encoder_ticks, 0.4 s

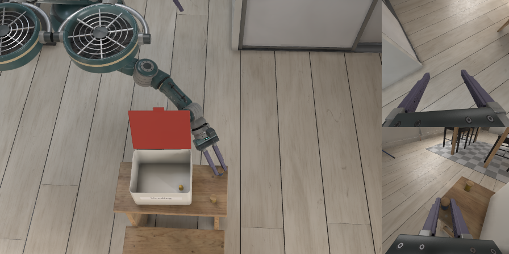R joints 73 6 89 36 -101 -27 -152, 520 -535 529, 45 -67 -59, -83 -55 0, 24. L joints -14 57 15 109 -108 69 -18, 341 329 482, 46 -28 -84, -44 -89 5, 80. Torso joints 160. Camera 505 -1134 1906, -6 49 -87, 100 6 -4
2882,2122,3061,2458,903,1740,322,24,1891,2695,2219,3293,820,2834,1838,80,160

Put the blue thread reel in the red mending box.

2882,2122,3061,2458,903,1740,322,18,1891,2695,2219,3293,820,2834,1838,80,160
